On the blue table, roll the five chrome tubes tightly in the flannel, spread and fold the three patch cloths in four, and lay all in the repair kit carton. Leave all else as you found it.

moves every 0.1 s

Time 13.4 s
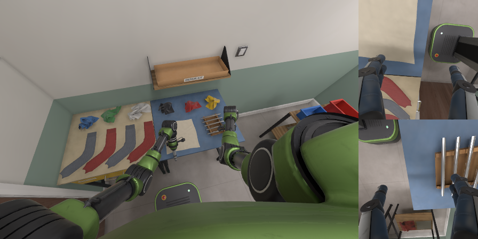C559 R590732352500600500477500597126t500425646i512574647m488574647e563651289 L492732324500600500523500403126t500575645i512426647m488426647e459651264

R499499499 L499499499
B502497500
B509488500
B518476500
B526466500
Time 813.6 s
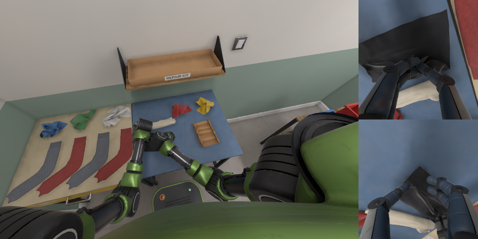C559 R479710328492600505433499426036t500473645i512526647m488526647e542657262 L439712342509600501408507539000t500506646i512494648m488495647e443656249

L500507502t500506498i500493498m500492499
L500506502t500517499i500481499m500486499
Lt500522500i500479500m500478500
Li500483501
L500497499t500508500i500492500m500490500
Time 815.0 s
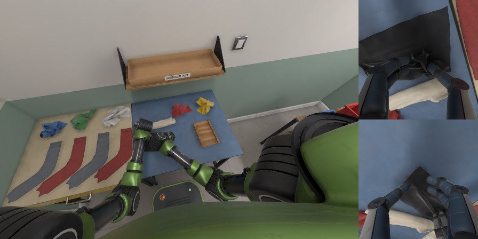C559 R479710328492600505433499426036t500473645i512526647m488526647e542657262 L439713343509600502408507539036t500527645i512474647m488474646e443656249

R500500499500502500500 L500492499500502501500
R499500498500504500500 L500486499500504501500
R499500498500506500500 L499483497500507501500
R498500498499509500500 L498482496501510501500
R498501498499511499500 L496484493501513502500
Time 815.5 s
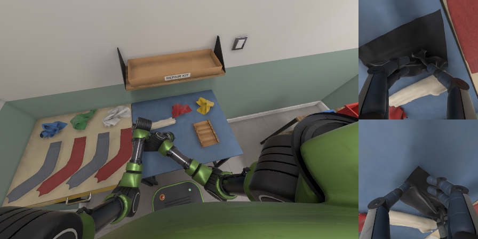C559 R479710328492600506429499430036t500473645i512526647m488526647e540657263 L439709343508600501410507544036t500527645i512474647m488474646e443656248

R497502498499512499500 L493490491501516502500
R497502498499511499500 L490496488501518502500
R498502498499511499500 L486500486501518501500
R498501499499510499500 L484502483501518501500
R497501499499510499500 L483503482501517501500
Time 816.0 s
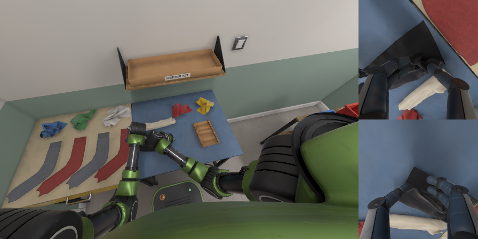C559 R477711328495600505417499444036t500473645i512526647m488526647e537656265 L434706338506600501425504567036t500527645i512474647m488474646e441657240

R498502499498510499500 L483503482501517502500
R498503499498510499500 L484504483501518502500
R498503499499510499500 L485504485501518502500
R498505499499510499500 L488507487500518501500
R499507499498509499500 L491510490500517501500
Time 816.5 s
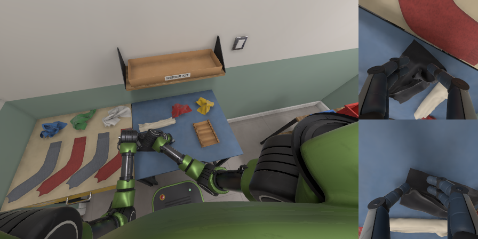C559 R476712328497600504410499457036t500473645i512526647m488526647e533656268 L427708331504600500446502584036t500527645i512474647m488474646e441658230

R499510500497507499500 L495515493499515502500
R499512500497505499500 L497520495499512502500
R500513499498503500500 L499521497499509502500
R500512499499503500500 L499521498499507501500
R500510499499502500500 L500517499500505501500
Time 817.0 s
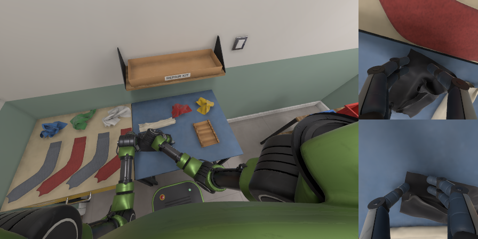C559 R476717327498600500407499464036t500473645i512526647m488526647e530655270 L425715329501600498461502592036t500527645i512474647m488474646e442657228

R500507499 L500512499500503501500
L501507499
L501502499500501500500
hold
hold
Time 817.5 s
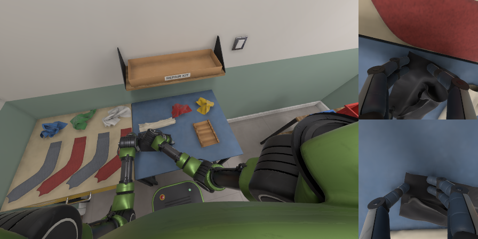C558 R473720328499600500406499467036t500473645i512526647m488526647e526655272 L422720331500600498466502594036t500527645i512474647m488474646e438658229

R501501499 Lt500500501
Rt500504500i500496500m500496500 Lt500497500i500504500m500503500
R500502499t500505500i500495500m500495500 L501502499t500496500i500505500m500504500
R498502498m500495500 Lt500496500
R497502498t500505500i500495500m500495500 Lt500496500i500505500m500504500
R497502497t500505500i500495500m500495500 Lt500496500i500505500m500504500
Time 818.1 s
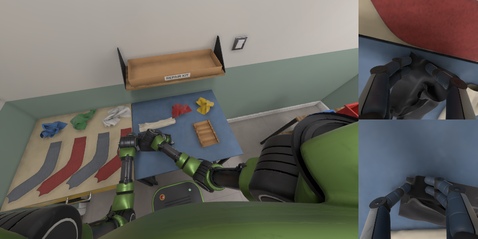C558 R473720328499600500406499467028t500476645i512521646m488522647e526655272 L422720331500600499466501594029t500524645i512478646m488477646e438658230

R497502497i500495500m500495500 Li500505500m500504500
R497502497t500505500i500495500m500495500 Lt500496500i500505500m500504500
R497502497t500505500i500495500m500495500 Lt500497501i500505500m500504500
R496502497t500505500i500495500m500495500 Lt500497501i500505500m500504500
Rt500505500i500495500m500495500 Lt500497501i500505500m500504500
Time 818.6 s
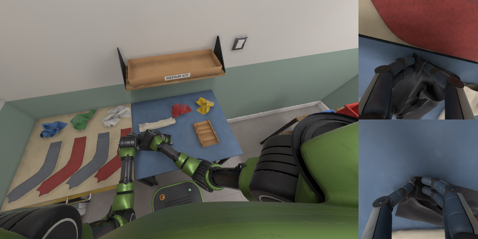C558 R471720328499600500406499467015t500482645i512514646m488514647e525655272 L422720331501600499466502594017t500518645i512485647m488483646e438658230

R497502498t500505500i500495500m500495500 L500502498t500496500i500505500m500504500
R497502498t500505500i500495500m500495500 Lt500495500i500505500m500504500
R496502497t500505500i500495500m500495500 Lt500495500i500505500m500504500
Rt500505500i500495500m500495500 Lt500496500i500505500m500504500
R498502498t500505500i500495500m500495500 Lt500495500i500506499m500504500
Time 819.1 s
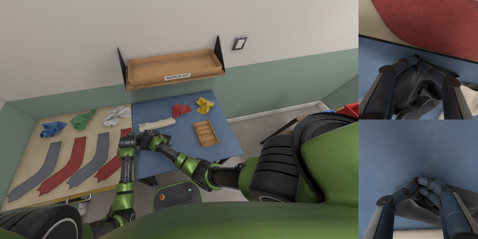C558 R469720327499600500406499467004t500487645i512508646m488508647e524654273 L422720331501600499466502594008t500514645i512489647m488488646e438658230

Rt500505500i500495500m500495500 Lt500501500i500502499m500505500
Rt500505500i500495500m500495500 Lt500501500m500505500
Rt500506500i500494500m500495500 Lm500505500
Rt500507497i500494498m500494498 Lm500506500
Rt500519491i500485493m500485493 Lm500505500
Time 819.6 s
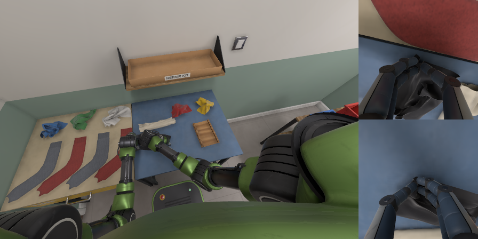C558 R469719327499600500406499467000t500489647i512505648m488505648e523654273 L422720331501600498466502594005t500514645i512490647m488493647e438658230

Rt500529483i500477487m500477487 Li500501500m500506500
Rt500532481i500475486m500475486 Lt500490496i500508497m500507496
Lt500480490i500516493m500514492
Rm500476486 Lt500473485i500521489m500519488
hold
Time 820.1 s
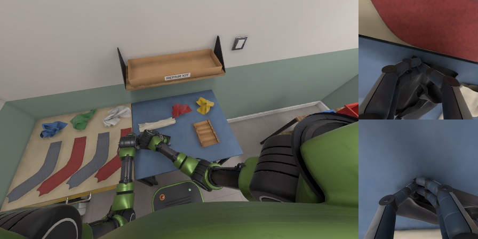C558 R469719327498600500406498467000t500490646i512504647m488503647e524654273 L422720331501600498466502594000t500508643i512497644m488499645e438658230

Lt500478487
hold
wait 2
R501498499501499501500 L502496498501499500500
R500493499503498502500 L503491497502499500500
R499484499505496503500t500529482i500478487 L505484495503498499500
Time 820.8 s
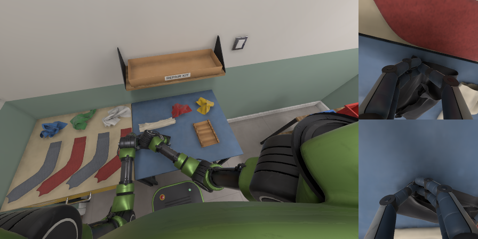C559 R471718326497600501407498464000t500492646i512502647m488503647e528654271 L425718329501600499464501593000t500508643i512497644m488499645e442657227

R498475499507494503500 L507478494504498499500
R498470499509493504500 L508473492505497498500
R499469500509494505500 L507472492505497498500
R500478500507496504500 L504480494
L502490497
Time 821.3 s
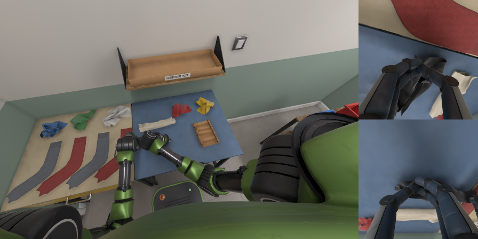C558 R468707327491599512410497457000t500492645i512502647m488503647e530656268 L425708328503600506462496592000t500507643i512497644m488499645e439657223

R501497500 L501497499
hold
hold
hold
hold
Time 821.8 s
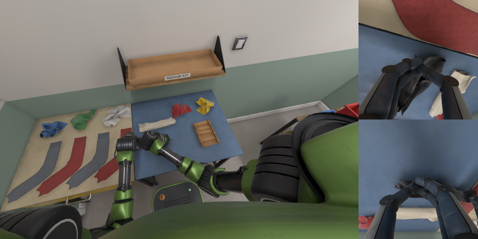C559 R470706327490599513410497456000t500492645i512502647m488503647e533656267 L428708326503600505461496592000t500507643i512497644m488499645e443657221

R501488500503498502500 L502489496502499500500
R501476501507495504500 L504479493504498499500
R502468502510494506500 L505471490505498499500
R502466502510494506500 L505469490505498499500
R502466502510494506500 L504469492504497499500
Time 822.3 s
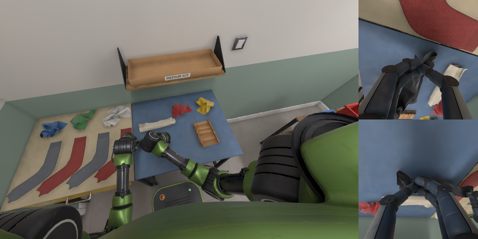C559 R471697328484596521413496451000t500492645i512502647m488503647e538657264 L429700324504599511459492591000t500507643i512497644m488499645e443656217

R502465503510494506500 L503469494504497499500
R502466503509494505500 L502469496503498499500
R501466504509495504500 L502469498503498499500
R501466503508496502500 L501468500
R501466504507496502500 L501468501502498500500
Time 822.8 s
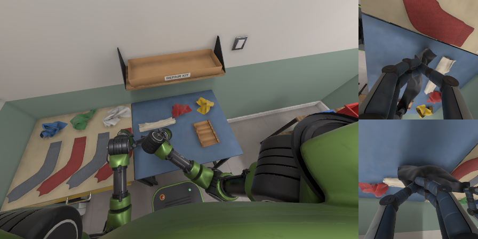C558 R468681331475591533418498443000t500492645i512502647m488503647e538658262 L427685324505599516456488589000t500507643i512497644m488499645e439657216

R501466504507496502500 L501467502
R501466505507496501500 L501467503501498500500
R500467507507495501500 L500468505501498500500
R499468510507495501500 L499469507501498500500
R498472516506496501500 L497473514501498500500
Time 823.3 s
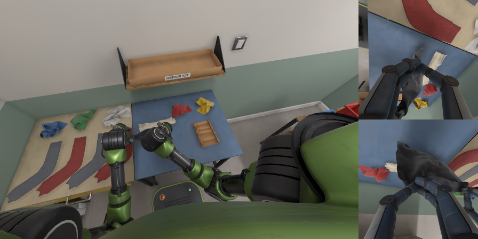C558 R468666334471587540422503438000t500492645i512502647m488503647e537658262 L427671326505598518453486587000t500507643i512497644m488499645e439657223

R496476521504497500500 L496476520
R495482525t500528483 L495482524
R494487525501498499500 L495487525500499500500
R496492521 L495492522
R497495515 L497495516
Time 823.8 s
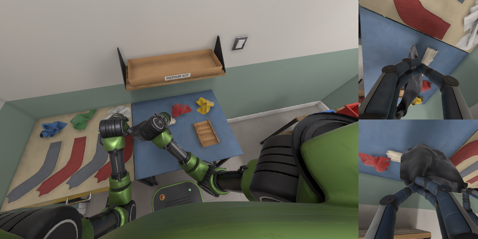C559 R468660344470586541424505435000t500492645i512502647m488503647e534656267 L427664335505598518451486586000t500507643i512497644m488499645e441657236

R499497508 L499497509
hold
hold
hold
R500500499
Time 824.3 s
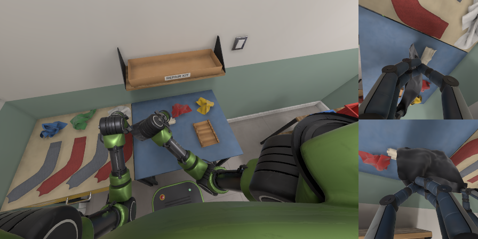C559 R468659346470586541424505435000t500492645i512502647m488503647e532655268 L427664337504598518451486586000t500507643i512497644m488499645e441657239

hold
hold
hold
hold
hold
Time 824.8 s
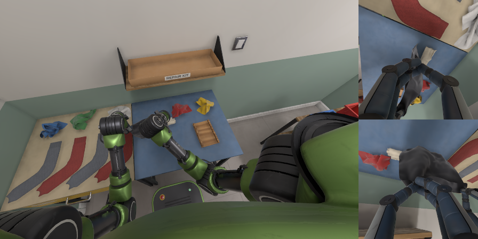C559 R468659345470586541424505435000t500492645i512502647m488503647e532655268 L427664337504598518451486586000t500507643i512497644m488499645e441657239

hold
hold
hold
hold
hold
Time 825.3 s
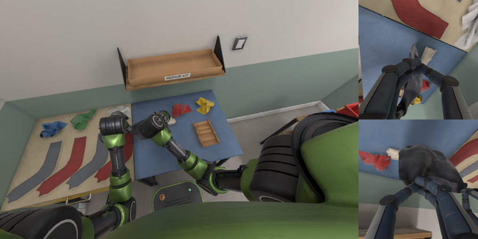C559 R468659345470586541424505435000t500492645i512502647m488503647e532655268 L427664337504598518451486586000t500507643i512497644m488499645e441657239

hold
hold
hold
hold
hold
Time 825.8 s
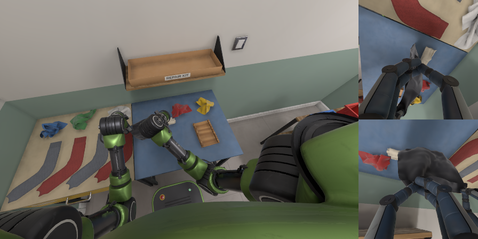C559 R468659345470586541424505435000t500492645i512502647m488503647e532655268 L427664337504598518451486586000t500507643i512497644m488499645e441657239

hold
hold
hold
hold
hold
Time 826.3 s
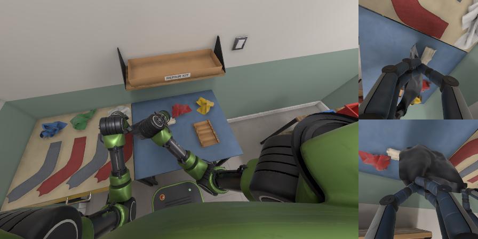C559 R468659345470586541424505435000t500492645i512502647m488503647e532655268 L427664337504598518451486586000t500507643i512497644m488499645e441657239

hold
hold
hold
hold
hold
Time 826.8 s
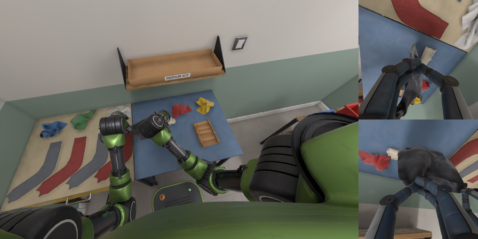C559 R468659345470586541424505435000t500492645i512502647m488503647e532655268 L427664337504598518451486586000t500507643i512497644m488499645e441657239

hold
hold
hold
hold
hold
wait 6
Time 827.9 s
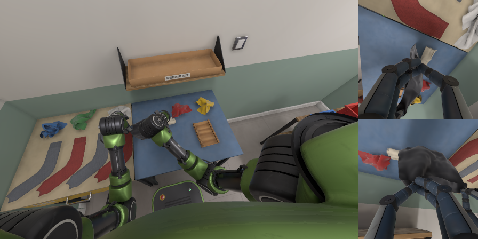C559 R468659345470586541424505435000t500492645i512502647m488503647e532655268 L427664337504598518451486586000t500507643i512497644m488499645e441657239

R501504498 L501504498
R502510497499500500500 L501509497
R503517494498501499500 L502516494
R504523491498501499500 L504521492
R505527487497502499500 L505525488
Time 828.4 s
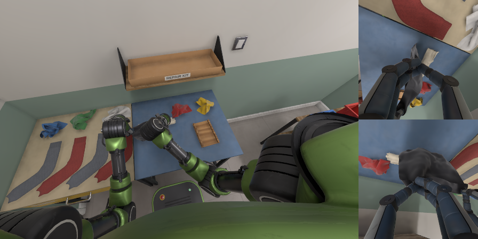C559 R469666343471587540424504436000t500492645i512502647m488503647e534656267 L428670335504598518451486586000t500507643i512497644m488499645e441658235

R506528483497502500500 L505526484
R506525479497502499500 L506524479499500500500
R507523475497501499500 L506522476498500499500
R507521473497501499500 L507520474498500499500
R508521472497501499500 L507520474498500499500
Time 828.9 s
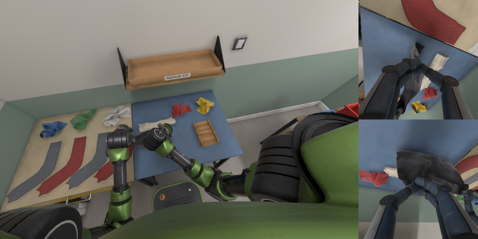C559 R471677334473589536422502437000t500492645i512502647m488503647e541657262 L430680326505599516451488587000t500507643i512497644m488499645e442657222

R507522473497502499500 L507521475495501499500
R507523475496501499500 L507522476493501499500
R507525476496501498500 L506523477491501499500
R506525477495500498500 L506523478490501499500
R506526476495500498500 L505524478490502499500
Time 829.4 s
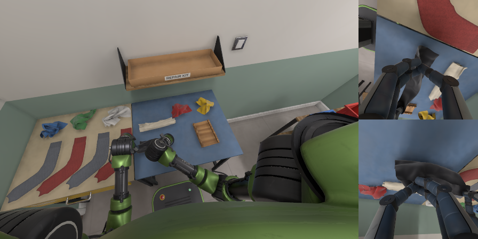C558 R471688324476592532421501439000t500492645i512502647m488503647e544658258 L430691317507600505453499588000t500507643i512497644m488499645e439656216

R506526476495500498500 L506524478490502498500
R507526476496501498500 L506523478490502498500
R506525476496501498500 L506522478490501498500
R506524475495501498500 L506521477489501498500
R507523475495501497500 L506520476488502498500
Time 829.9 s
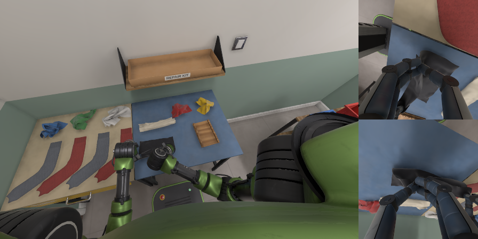C558 R473698315479594527420500440000t500492645i512502647m488502647e549658256 L432700308509599491455513589000t500507643i512497644m488499645e439656213

R507522474496501497500 L506519476488502498500
R507522474496500497500 L506518475488502498500
R506523475496500497500 L506519476487501498500
R505525478495501497500 L505521479486502497500
R504526485494502496500 L503523487485502497500
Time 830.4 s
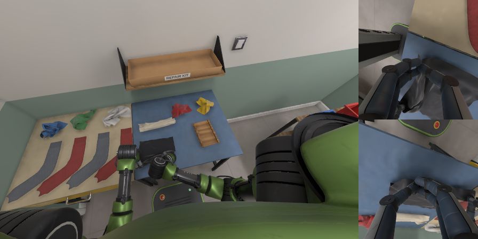C558 R476709304484596521419499441000t500492645i512502646m488502647e552658255 L434709298512595471458531585000t500507643i512497644m488499645e439656212

R502526492494503496500 L501524495485501497500
R500521498494503496500 L500521502487501498500
R500515501495502497500 L499516505491500498500
R500508501497501498500 L499509505495500499500
hold
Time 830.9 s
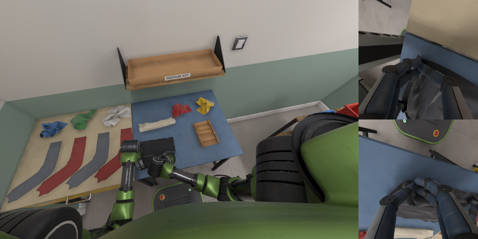C559 R479717301490599513418499443000t500492645i512502646m488502647e552657256 L437717296515588455460547579000t500507643i512497644m488499645e442657221

hold
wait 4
R501500499
hold
hold
hold
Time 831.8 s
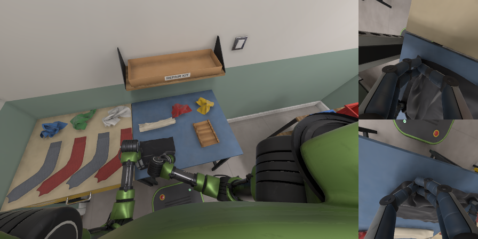C558 R476718302490599514417499444000t500492645i512502646m488502647e549658256 L434718297514588455461547579000t500507643i512497644m488499645e438657222

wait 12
R500500499500501500500 L501499498502500500500
R500500498499502499500 L501500498505501501500
R501501497498503499500 L501500496508501502500
R501501496498504498500 L501501496511502503500
R501502496497505498500 L501501495514502504500
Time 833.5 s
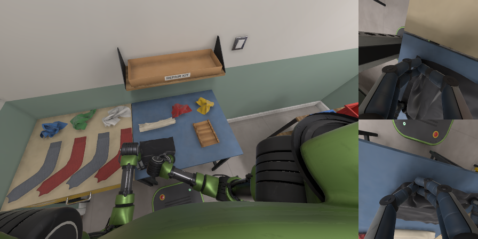C558 R477718301492599512416499446000t500492645i512502646m488502647e548658257 L434718297512592462461540583000t500507643i512497644m488499645e439657217

R501502495497505498500 L502502495516502504500
R502502495496505498500 L502502494516502504500
R502502496496505498500 L502502494516501504500
R502503497496505498500 L502502494515502504500
R501504498497505499500 L502502495514502504500
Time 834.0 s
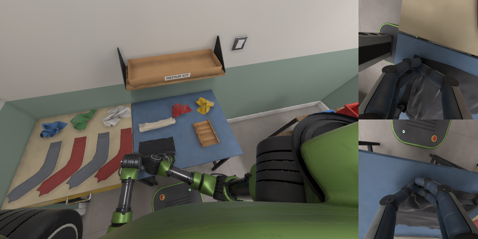C558 R477719300495600507412499453000t500492645i512502646m488502647e545658258 L435719295506599484461517591000t500507642i512497644m488499645e437653202

R501503498 L501502496512501503500
L501501497509501502500
hold
R501502499
L501500500501500500500
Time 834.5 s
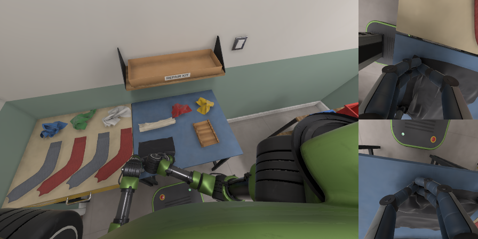C558 R477719300496600506410499456000t500492645i512502646m488502647e544658258 L435719295503600496463505593000t500507642i512497644m488499645e436650196

hold
hold
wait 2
R502502499 L500500498i500515492
R503502500t500520488i500486492m500485491 L501500498t500486492i500509495m500511493
R505502500t500501496i500505498m500504497 L501500497t500502499i500493500m500493499
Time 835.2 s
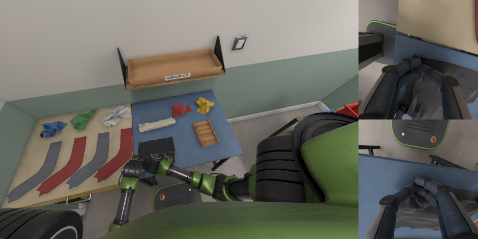C558 R477719299496600506410499456000t500492645i512502646m488503647e544658258 L435720294503600497463504593000t500507642i512497644m488499645e436650195

R505502500t500484500i500514500m500521500 L502500497t500517503i500480503m500485501
R505502500t500480501i500522501m500519500 L502500496t500521504i500477503m500477502
R504500501t500479502i500524501m500522501 Lt500520503i500481502m500478502
R505500501i500519501m500514500 L501499497t500509501i500491500m500486501
R504501501t500491501i500514500m500506500 L501500497t500504500i500497500m500494500
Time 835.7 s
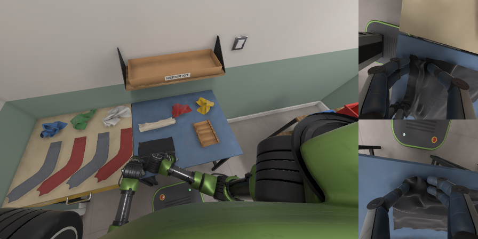C558 R479720300496600506410499456038t500472645i512528646m488527646e546658258 L435719293503600497463504593036t500528645i512474646m488474647e435649194

R504501501i500505501 L502500497m500499500
R504501501t500502500i500497500m500497500 L502500497
R505501500t500512497i500488498m500491498 L502500496t500499500
R505501500t500521494i500481496m500485496
R504501500t500519493i500483496m500486496 L502500497
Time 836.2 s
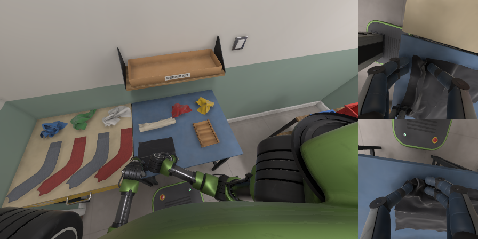C558 R481720300496600506410499456016t500484642i512519644m488517644e547658257 L436720292503600497463504593037t500528645i512474647m488474647e435649193

R503500501t500492503i500504502m500506502 L502500497
hold
Rt500485505
Rt500493502i500507502 Lt500499501
Rt500495501i500505501
hold
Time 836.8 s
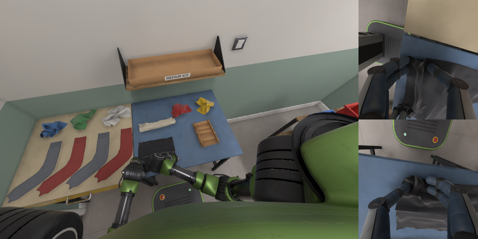C558 R481720301496600506410499456034t500474645i512525646m488525646e547658257 L436719291503600497463504593036t500527646i512474647m488474647e434648192

Rt500496501i500504501
hold
R501501499 L500500499t500500499
R501498499500498500500i500503500 L500496499500500500500
R502493499500497500500 L500491500501500500500
R501485500501494501500i500501500 L501483501502500501500
R501478501501491501500t500501500i500499500 L500478502502500501500
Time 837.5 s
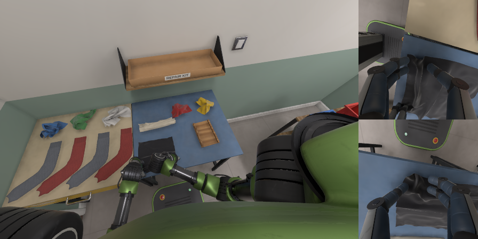C558 R482716300495600506413499451039t500471646i512528647m488525646e549658256 L436716291502600498463503593036t500527645i512474647m488474647e434648191

R500478502502487501500t500502500i500498500 L500478502502500501500
R500480503501484500500 L500481504502501500500
R501485506501481499500 L499485506501502500500
R502489508501480499500 L499489508
R503491510501479499500 L498491510500502500500
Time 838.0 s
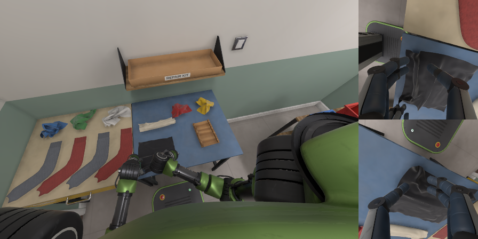C558 R482709303494600506428500430036t500473646i512527647m488525646e552658255 L436709294502600500464501593036t500527645i512474647m488474647e435648191

R503492511500479499500 L498492511500502500500
R504493512500479499500 L498493512500503500500
R504494513500479499500 L498493512
R504495513501479499500 L498495512500503500500
R503496513501479499500 L498496512
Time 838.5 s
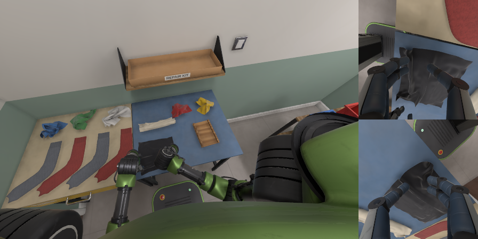C558 R483706308494600504454501411036t500473646i512527647m488525646e555657253 L435706299502600500468501595036t500527645i512474647m488474647e436650196

R503498512501479499500 L498498512501502500500
R502499512501479499500 L499499511
R502499512500479499500 L498500511500502501500
R501500512500479499500 L498500511
R501500512500479499500 L498500511500502500500
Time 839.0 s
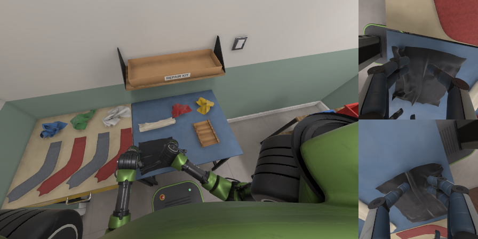C558 R484706314495600502485501401036t500473646i512527647m488525646e557657251 L434706304501600500470501595036t500527645i512474647m488474647e437652201

R501500512501479499500 L499500512
R501499511501480499500 L499499511
R501499510500482499500 L499499510500501500500
R501499508500485499500 L499499508
R501499507500489499500 L499500505
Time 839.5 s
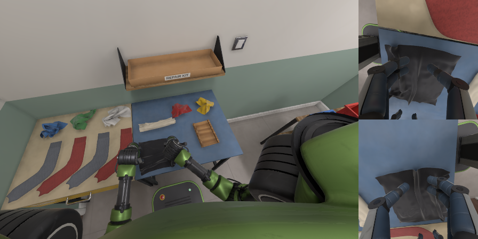C558 R484706318497600501512501401036t500473646i512527647m488525646e557657249 L433706309502600500472501596036t500527645i512474647m488474647e438654206

R501500504501493500500
hold
L500499500
R500499499500500500500
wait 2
R500502499 L500502499
